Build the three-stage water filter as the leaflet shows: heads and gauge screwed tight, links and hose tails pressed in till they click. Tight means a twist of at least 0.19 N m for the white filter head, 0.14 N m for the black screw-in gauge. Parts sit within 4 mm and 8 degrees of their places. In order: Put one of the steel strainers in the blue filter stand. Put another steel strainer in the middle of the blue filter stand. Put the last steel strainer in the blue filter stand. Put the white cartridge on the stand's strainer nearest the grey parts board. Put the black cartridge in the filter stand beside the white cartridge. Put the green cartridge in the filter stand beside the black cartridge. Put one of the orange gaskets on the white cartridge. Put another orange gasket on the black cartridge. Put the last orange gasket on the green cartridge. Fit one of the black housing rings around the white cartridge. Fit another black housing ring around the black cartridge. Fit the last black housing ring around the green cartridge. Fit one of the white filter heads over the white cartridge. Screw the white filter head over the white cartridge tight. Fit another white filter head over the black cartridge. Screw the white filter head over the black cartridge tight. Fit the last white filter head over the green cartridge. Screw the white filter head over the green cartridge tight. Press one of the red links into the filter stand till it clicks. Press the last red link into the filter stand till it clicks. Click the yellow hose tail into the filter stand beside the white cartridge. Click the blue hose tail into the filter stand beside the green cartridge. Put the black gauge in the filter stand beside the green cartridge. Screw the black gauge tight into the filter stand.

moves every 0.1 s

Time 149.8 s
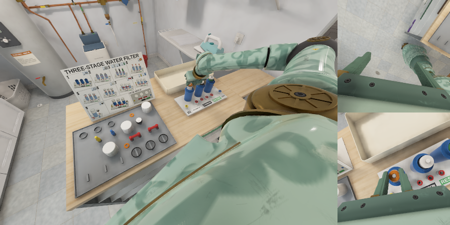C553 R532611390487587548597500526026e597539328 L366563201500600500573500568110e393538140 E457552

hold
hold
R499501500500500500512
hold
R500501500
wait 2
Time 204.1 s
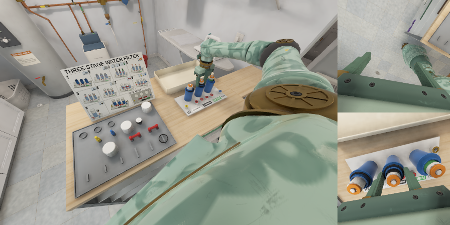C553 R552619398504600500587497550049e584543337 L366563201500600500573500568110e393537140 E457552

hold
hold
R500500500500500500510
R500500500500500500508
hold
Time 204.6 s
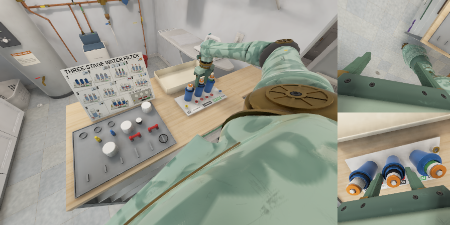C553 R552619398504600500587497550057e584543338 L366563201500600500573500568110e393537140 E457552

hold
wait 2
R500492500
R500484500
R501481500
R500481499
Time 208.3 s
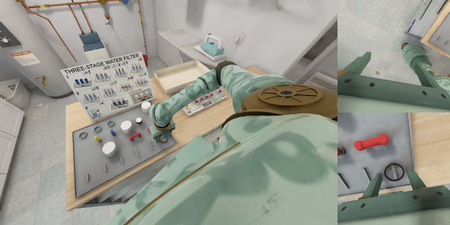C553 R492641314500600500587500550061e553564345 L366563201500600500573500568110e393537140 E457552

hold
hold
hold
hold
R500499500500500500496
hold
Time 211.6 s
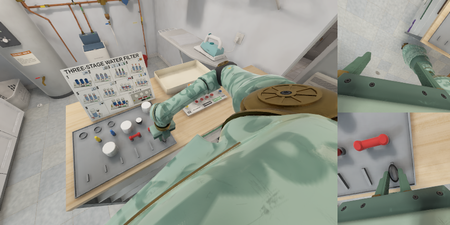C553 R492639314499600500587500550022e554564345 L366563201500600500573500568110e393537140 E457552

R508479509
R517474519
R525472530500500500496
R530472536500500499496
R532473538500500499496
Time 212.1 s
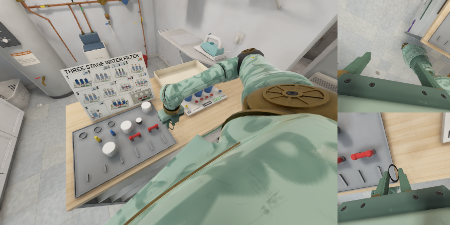C553 R503626328500600500587500550023e569553344 L366563201500600500573500568110e393537140 E457552

R532474539
R533476540
R533478541501500499500
R533479541
R534479541
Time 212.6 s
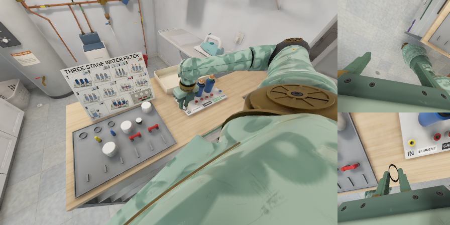C553 R520613349499600500587500550022e588542335 L366563201500600500573500568110e393537140 E457552

R534479541
R534480542
R534482542
R535483542
R535484542
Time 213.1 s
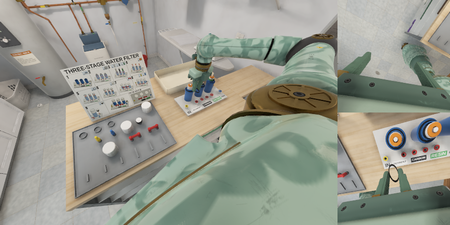C553 R539604371499600499587501550022e596537328 L366563201500600500573500568110e393537140 E457552

R535485542
R535486543
R535488543
R535492543
R535496543
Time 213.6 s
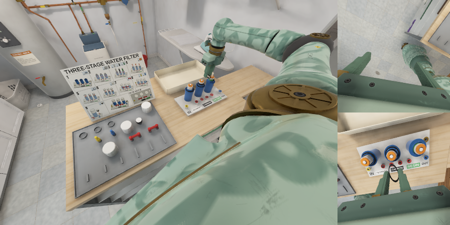C553 R557597393499600499587502550022e594537330 L366563201500600500573500568110e393537140 E457552

R535503543
R533511541
R524521531
R515526518e485506510
R507518508
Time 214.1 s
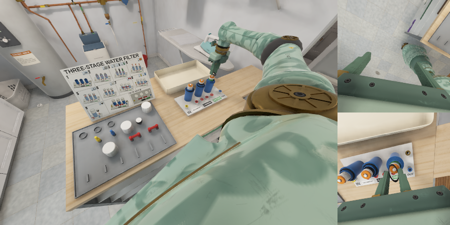C553 R571605408499600499587501550022e584541338 L366563201500600500573500568110e393537139 E457552

R502506503
hold
hold
hold
hold
R496503496500500499509
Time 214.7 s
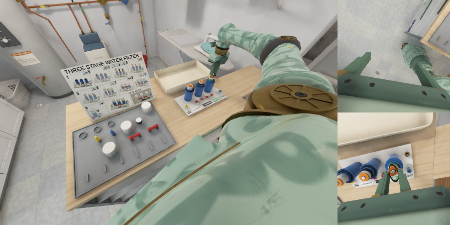C553 R571606409500600500587500550022e584542338 L366563201500600500573500568110e393537140 E457552

R492507493
R494509494500500499500
R498509497
R500506500500500500509
R500503500
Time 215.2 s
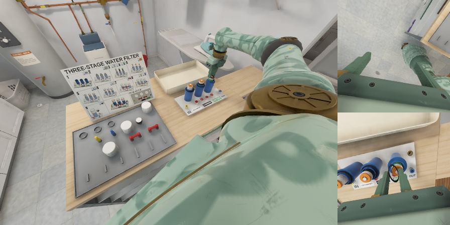C553 R569609407501600500587499550023e585542338 L366563201500600500573500568110e393537140 E457552

R500499500
R502495501
R509494506
R516497509
R512504506
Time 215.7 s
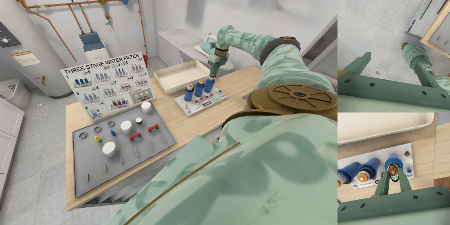C553 R572608409501600500587499550023e583542339 L366563201500600500573500568110e393537140 E457552

R505509503
hold
hold
R501499500
R500495500
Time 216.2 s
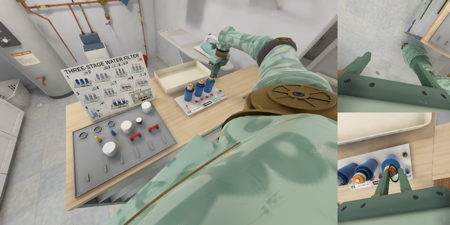C553 R573609410501600500587499550023e583543339 L366563201500600500573500568110e393537140 E457552

R496493498
R492494495
R493496495
hold
hold
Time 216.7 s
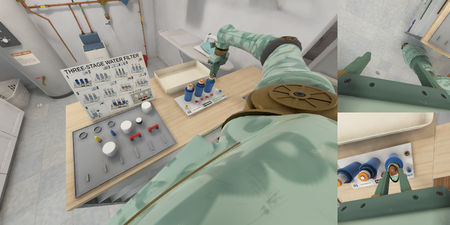C553 R571607408501600500587499550023e584542338 L366563201500600500573500568110e393537140 E457552

hold
R501506500501500499500
R501511500501500498500
R501509500
hold
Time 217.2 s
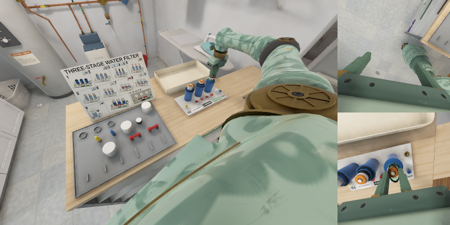C553 R571610408503600501587497550024e584543338 L366563201500600500573500568110e393537140 E457552

R501500499500500500509
R500500499500500500509
R500500499500500500509
R500500500500500500509
R500500500500500500509
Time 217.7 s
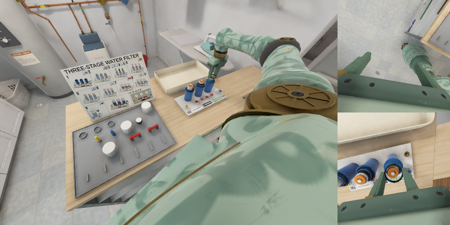C553 R571610408503600501587497550042e584542338 L366563201500600500573500568110e393537140 E457552

R500500500500500500509
R500500500500500500509
R500499500500500500509
hold
R500500499500500500506
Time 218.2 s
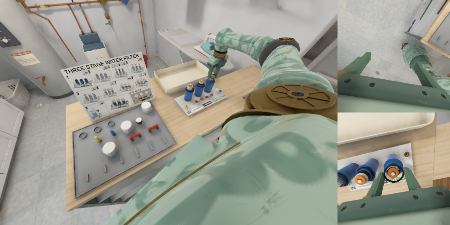C553 R571610408503600501587497550048e584543338 L366563201500600500573500568110e393537140 E457552

R500505499
R501510499499500499500
R500512500499500499506
R500510500
R500508499
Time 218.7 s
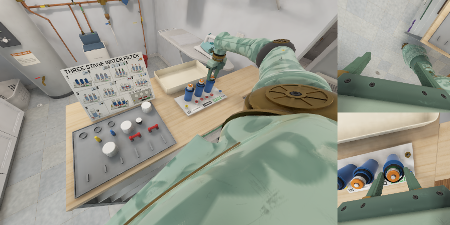C553 R571615408504600500587497550049e582544339 L366563201500600500573500568110e393537140 E457552

R500506499
R500504500
hold
hold
hold
R500503500
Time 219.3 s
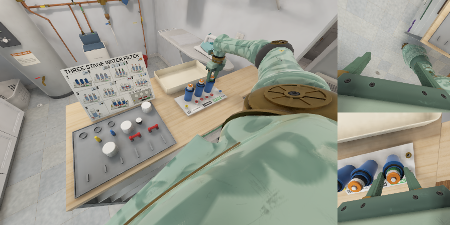C553 R571617408504600500587497550049e582545339 L366563201500600500573500568110e393537140 E457552

R500506500
R500505500
hold
R500500499
hold
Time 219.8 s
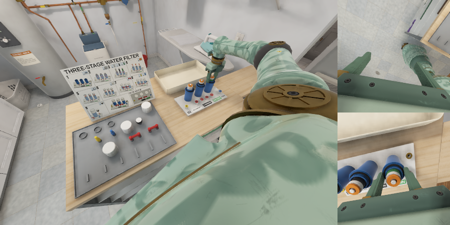C553 R571618408504600500587497550049e581545339 L366563201500600500573500568110e393537140 E457552

R501500500500500500510
R501500500500500500508
hold
hold
hold
R500499500
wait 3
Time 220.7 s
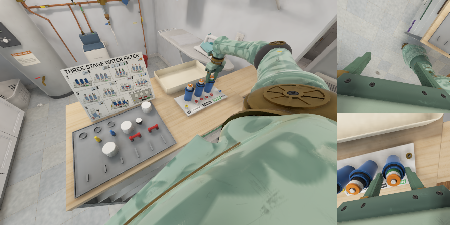C553 R571618408504600500587497550057e581545339 L366563201500600500573500568110e393537140 E457552

R500491500
R500483500
R501481500
R499482499
R491477494500498500500
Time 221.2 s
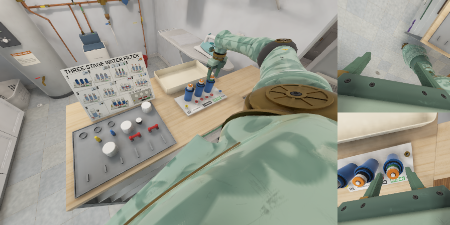C553 R571611408504600500586497550057e583543338 L366563201500600500573500568110e393537140 E457552

R481471487500495500500
R470473477500488500500
R460479470499483500500
R456487466499481500500
R454493465499480501500
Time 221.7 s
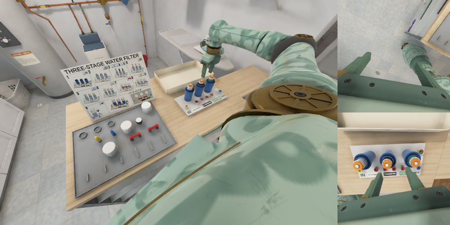C553 R554600396504600501573496568057e590539334 L366563201500600500573500568110e393537140 E457552

R453497464499480501500
R453499464499480501519
R453501463499480501500
R453502463499480501500
R454503463499480500500e486501511
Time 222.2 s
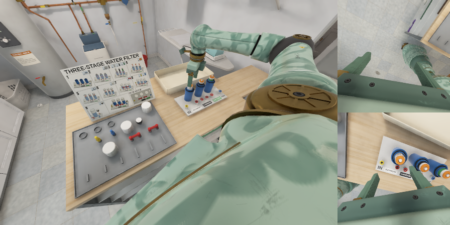C553 R530599378502600502545497589076e588540335 L366563201500600500573500568110e393537140 E457552

R453504463499480500500
R453505464499480501500
R454507463498480501500
R455507464499480501500
R455507464499480501500
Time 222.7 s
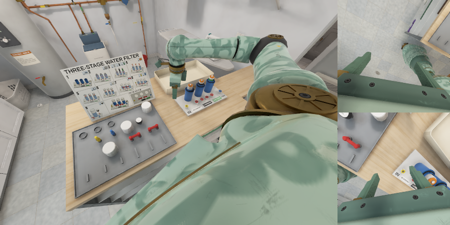C553 R506602359502600502510498600076e575542343 L366563201500600500573500568110e393537140 E457552

R455507464499480501500
R455507464499481501500
R455508464499481501500
R455509464499480500500
R455510464500480500500
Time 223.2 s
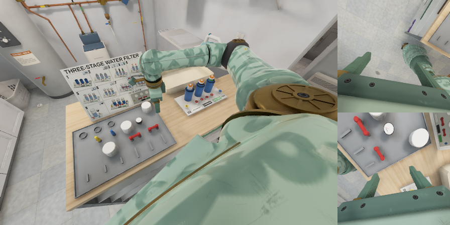C553 R481607341501600501473499596076e552548349 L366563201500600500573500568110e393537140 E457552

R456510464500481501500
R456510464499481501500
R456510465499481501500
R456511465500480501500
R456512465500480501500
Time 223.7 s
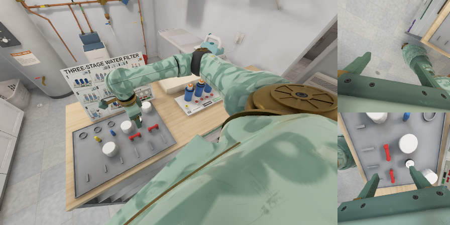C553 R458612322501600501441500581076e525554347 L366563201500600500573500568110e393537140 E457552

R456513465499481501500
R457514465499481501500
R457516466500481501500
R459518467500482501500
R465519472500487501500
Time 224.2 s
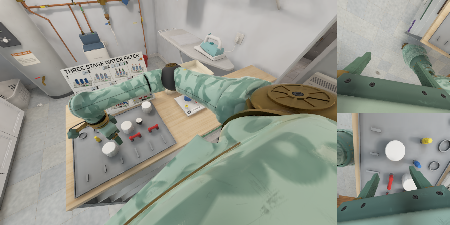C553 R435621304501600500417501556076e500561334 L366563201500600500573500568110e393537140 E457552

R474518479500493501500
R486511490
hold
R500500501
R500500501500500501500
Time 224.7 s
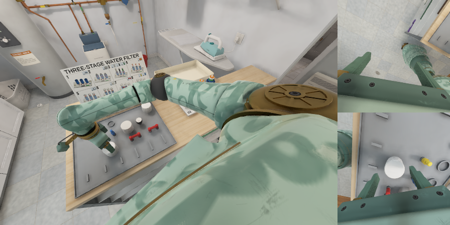C553 R427626298501600500414501550076e493565327 L366563201500600500573500568110e393537140 E457552

hold
hold
R501511501
R500523502
R500528502
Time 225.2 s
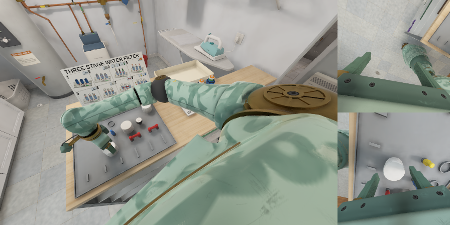C553 R427630299500600500413500550076e494568326 L366563201500600500573500568110e393537140 E457552

R500524501
R501516500
R501508500
R500503500
R500501500
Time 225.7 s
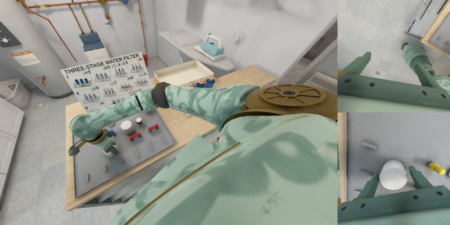C553 R427638299500600500413500550076e494572324 L366563201500600500573500568110e393537140 E457552

hold
R501499500500500500460
R500499500500500500460
R500500500500500500460
R500500500500500500490
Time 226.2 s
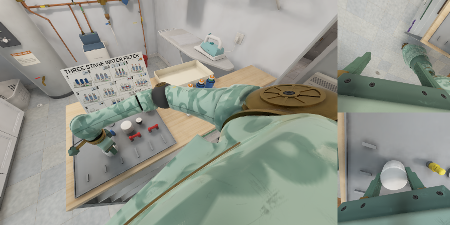C553 R427638299500600500413500550057e494572324 L366563201500600500573500568110e393537140 E457552

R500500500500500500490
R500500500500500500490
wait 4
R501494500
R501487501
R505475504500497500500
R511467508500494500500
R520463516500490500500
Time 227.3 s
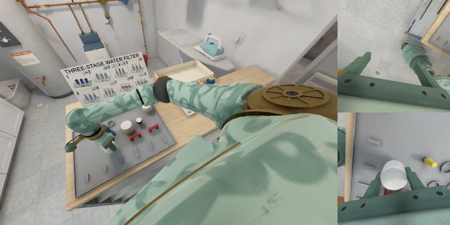C553 R429629301499600500411499546057e496567328 L366563201500600500573500568110e393537140 E457552

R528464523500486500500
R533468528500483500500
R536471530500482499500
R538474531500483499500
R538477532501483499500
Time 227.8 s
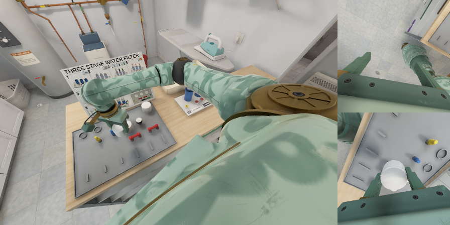C553 R446613315499600500402499520058e514558342 L366563201500600500573500568110e393537140 E457552

R539479532501483500500
R540481533500483499500
R540482533500483499500e545494510
R540484534501483499500
R541485534501483499500
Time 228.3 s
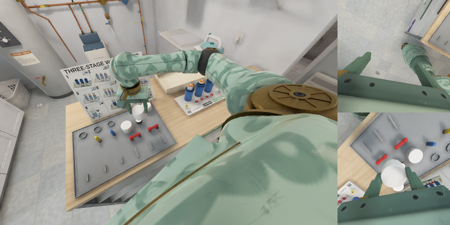C553 R467602332499600500401499489057e537553349 L366563200500600500573500568110e393537140 E457552

R541486534501483500500
R542487534500483500500
R542488534500483499500
R541489534501483499500
R541490534501483499500
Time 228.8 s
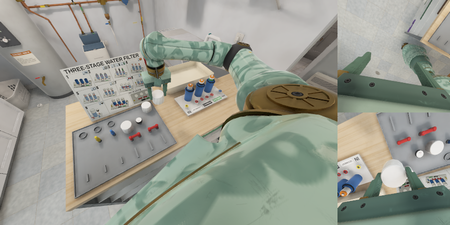C553 R488596349499600500409499459057e560549347 L366563200500600500573500568110e393537140 E457552

R541491534501483500500
R541492534501483500500
R541493535501483499500
R541494535500483499500
R541496534500483500500
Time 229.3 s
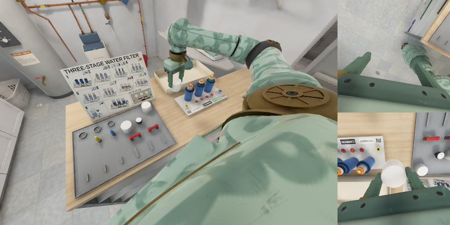C553 R510592367500600499426499433057e577545342 L366563200500600500573500568110e393537140 E457552

R542499534501483500500
R542503534501483500500
R539507533501484499500
R530514526501489499500
R520518517501494500500
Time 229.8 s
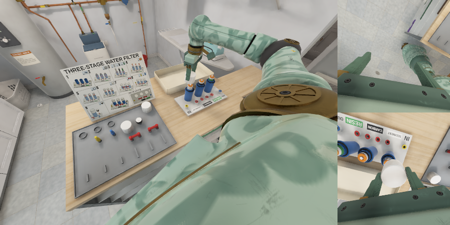C553 R530595384500600499447499415057e585543337 L366563200500600500573500568110e393537140 E457552

R510513508501497500500
hold
hold
R500500499
hold
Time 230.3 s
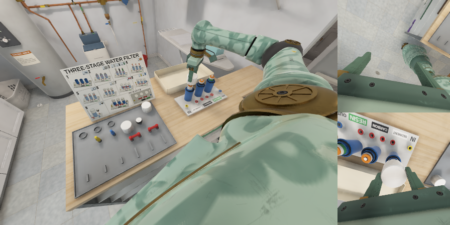C553 R533598386500600500450500414057e586543337 L366563201500600500573500568110e393537140 E457552

R500501500
R499509501497500500500
R499519501495500500500
R499523501
R500521501
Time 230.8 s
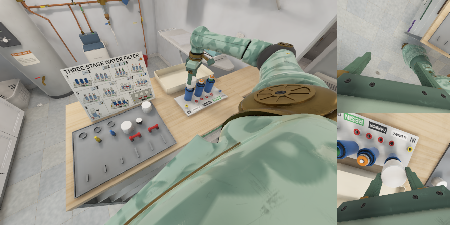C553 R533603386500600495449496414057e584546338 L366563200500600500573500568110e393537140 E457552

R500516500500500500500
R500511499
R500506500
R500502500
hold
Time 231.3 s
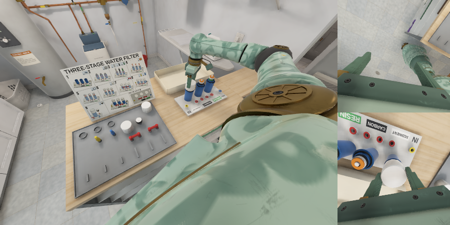C553 R533610387500600495450496414057e583548338 L366563201500600500573500568110e393537140 E457552

hold
R500501500500522499500
R500501500500544498500
R500501500500553497500
R500501500500554497500
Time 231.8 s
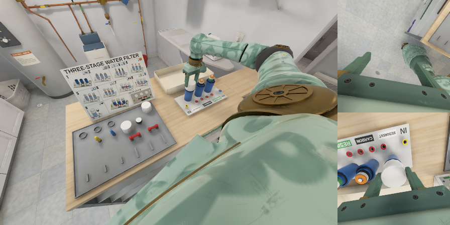C553 R533610387499600495410497457057e583547338 L366563201500600500573500568110e393537140 E457552

R500501500500555497500
R500500500500555496500
R500500500499554496500
R500500500499553496500
R500500500498553496500
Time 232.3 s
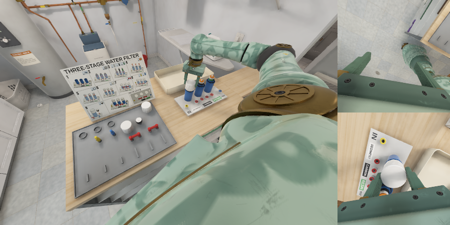C553 R532610387498600497415500552057e584546338 L366563201500600500573500568110e393537140 E457552

R501500500498554496500e496497503
R501499500498554496500
R501499500497554496500
R501499499497554496500
R500499499496554497500
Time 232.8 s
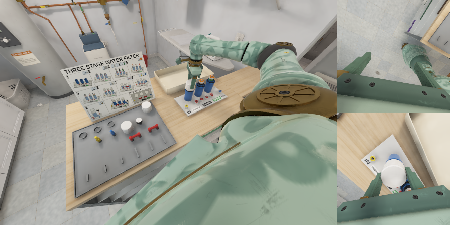C553 R533610387500600498496502600057e584545338 L366563201500600500573500568110e393537140 E457552

R500499499497554498500
R500499499497554499500
R500499499497554499500
R500499499498554499500
R500499499498554499500
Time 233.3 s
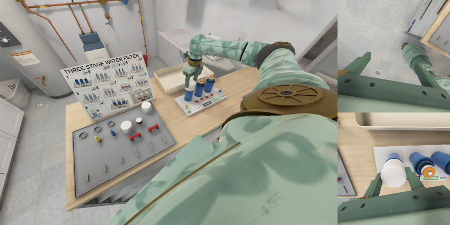C553 R533611387501600496582502558057e583545338 L366563201500600500573500568110e393537140 E457552

R500498499499554498500
R500498499499554498500
R500498499499554497500
R500498499499554497500
R500498499499553496500
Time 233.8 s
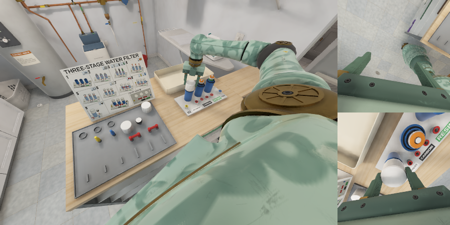C553 R532611387498600496593500463057e583545338 L366563201500600500573500568110e393537140 E457552

R500498499499553496500
R500498499499554496500
R500498499498554496500
R500498499497550496500e495498503
R499498499497532497500
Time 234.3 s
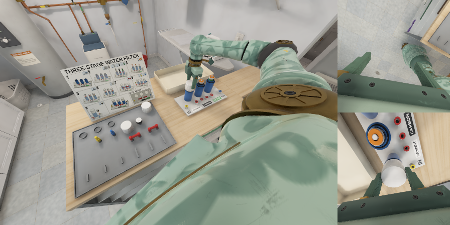C553 R533611387500600498526498404057e583544338 L366563201500600500573500568110e393538140 E457552

hold
R499498499498502500500
hold
hold
R499498499497500500517
hold
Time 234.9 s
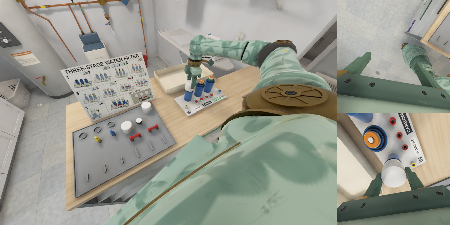C553 R532611387500600497521497402069e583544338 L366563201500600500573500568110e393538140 E457552

R500499499498499500500
hold
R501500499500496500500
R500500500500478501500
R500500500500458501500
